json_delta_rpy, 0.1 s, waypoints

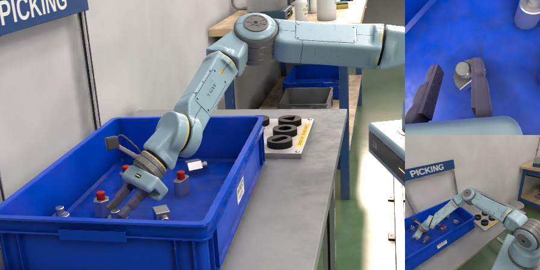R 788 216 61, 71 44 -55, 52 -85 0, 36. Base. Camera 652 1331 542, -4 -95 -30, -99 7 -8

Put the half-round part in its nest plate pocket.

{"arm": {"position": {"x": 0.3, "y": 1.9, "z": -4.7}}, "base": {"forward": 0.0, "left": 0.5, "turn_left": 0.0}}
